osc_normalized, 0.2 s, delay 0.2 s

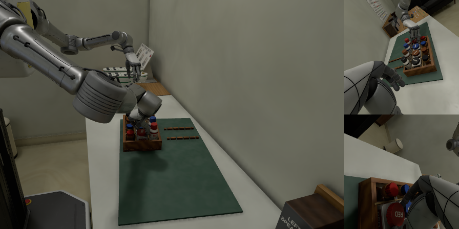R 536 -117 91, 35 24 -90, -55 84 0, 27, tips 13 18 134, 17 74 135, 7 48 68, -11 47 60. L 573 310 211, 0 0 -100, -34 94 0, 60, tips 12 -13 134, 26 -89 136, 7 -89 135, -11 -44 71. Base. Camera 310 -1050 636, 33 84 -43, 94 -34 7

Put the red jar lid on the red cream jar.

[0.010, 0.000, -0.003, 0.001, 0.001, -0.376, 0.77, 0.000, 0.000, 0.000, 0.000, 0.000, 0.000, 0.000, 0.000, 0.000, 0.000, 0.000, 0.000, 0.000, 0.000, 0.000, 0.000, 0.000, 0.000, -0.15, 0.000, 0.000, 0.000, 0.000, 0.000, 0.000, 0.000, 0.000, 0.000, 0.000, 0.000, 0.000, 0.000, 0.000, 0.000]
